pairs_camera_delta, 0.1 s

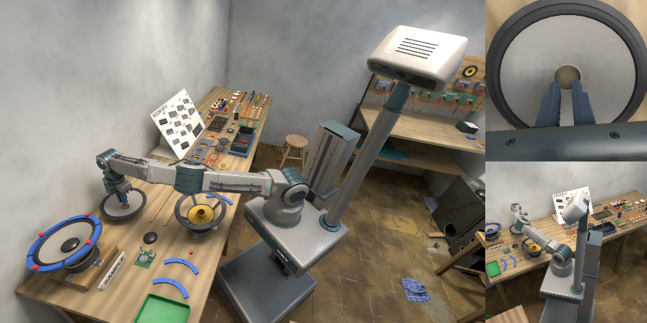R -522 169 987, -10 79 61, 89 35 -30, 12. Base. Camera 848, 10 -78 -62

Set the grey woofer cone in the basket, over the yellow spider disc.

position x=-1 y=+19 z=+14 rotation rx=+0.0 ry=-0.3 rz=+0.4 grip=-4 | base forward=+0 left=+0 turn_left=+0.0
